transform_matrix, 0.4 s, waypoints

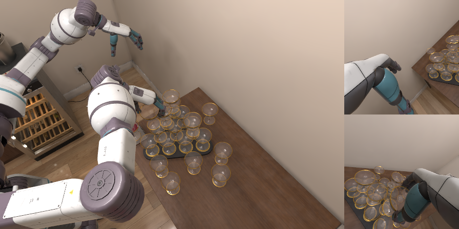R 637 89 328, 1 0 -100, 92 -40 1, 78, tips 23 9 153, 30 108 155, 6 107 155. L 619 446 406, 0 0 -100, -100 0 0, 119, tips 21 13 152, 30 -130 154, 6 -130 154. Camera 645 -530 1123, 8 58 -81, 95 -29 -11
right matrix: 0.399 0.917 0.008 0.637 0.917 -0.399 0.004 0.089 0.007 0.006 -1.000 0.328; gripper: 0.078; thumb: 0.023 0.009 0.153; index: 0.030 0.108 0.155; middle: 0.006 0.107 0.155
left matrix: 0.000 -1.000 0.000 0.619 -1.000 0.000 0.000 0.446 0.000 0.000 -1.000 0.406; gripper: 0.119; thumb: 0.021 0.013 0.152; index: 0.030 -0.130 0.154; middle: 0.006 -0.130 0.154

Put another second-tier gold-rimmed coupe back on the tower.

right matrix: 0.399 0.917 0.005 0.638 0.917 -0.399 0.003 0.089 0.005 0.003 -1.000 0.249; gripper: 0.064; thumb: 0.022 0.021 0.153; index: 0.029 0.099 0.155; middle: 0.006 0.104 0.155
left matrix: -0.001 -1.000 0.000 0.620 -1.000 0.001 0.001 0.445 -0.001 0.000 -1.000 0.406
